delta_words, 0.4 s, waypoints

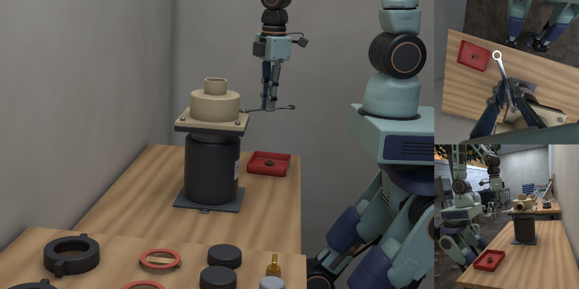R 153 325 1512, 0 100 1, 40 1 -92, 13. Camera 571, 1 28 96, 100 -4 0

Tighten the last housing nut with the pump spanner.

R right 6 near 15 tipnear 1 cw 11 close 13
